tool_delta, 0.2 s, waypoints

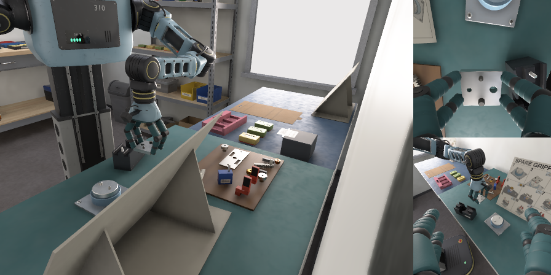R -459 109 570, 82 48 32, 33 6 -94, 112, tips 19 -66 131, 19 66 131, -19 66 131, -19 -66 131. L -160 361 708, -1 100 0, -91 -1 41, 51, tips 19 32 130, 19 -35 131, -19 -34 131, -19 33 131. Base. Camera 460, 2 42 91, 100 -4 0

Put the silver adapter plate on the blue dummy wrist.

R499498498500500500500 L500502499500500500485t500490498i500517497m500517497r500485497 B535474456
